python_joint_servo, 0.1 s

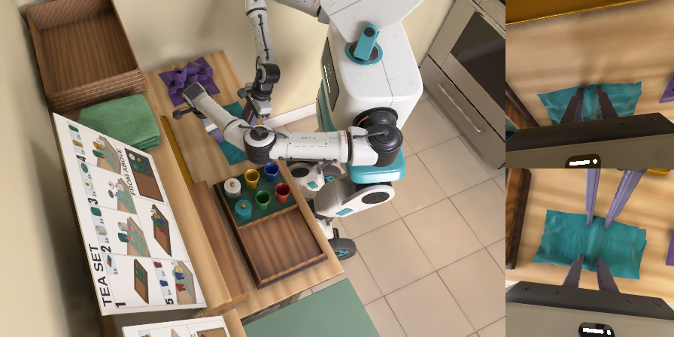R joints 96 30 -120 128 56 -63 87, 378 -82 17, 29 11 -95, 35 -94 0, 30. L joints 83 -4 -101 51 -75 81 -107, 476 -54 16, -23 -8 -97, 34 -94 0, 32. Torso joints 288. Base. Camera 435 778 1230, -5 -49 -87, -100 6 3
right.servo_j([1.669, 0.528, -2.097, 2.228, 0.986, -1.100, 1.520])
right.gripper.move(0.030)
left.servo_j([1.445, -0.073, -1.758, 0.892, -1.315, 1.419, -1.865])
left.gripper.move(0.032)
torso.move(0.288)
base.move(0.000, 0.000, 0.000)

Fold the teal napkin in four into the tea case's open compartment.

right.servo_j([1.659, 0.527, -2.100, 2.227, 0.972, -1.102, 1.535])
right.gripper.move(0.026)
left.servo_j([1.440, -0.075, -1.760, 0.888, -1.317, 1.416, -1.868])
left.gripper.move(0.027)
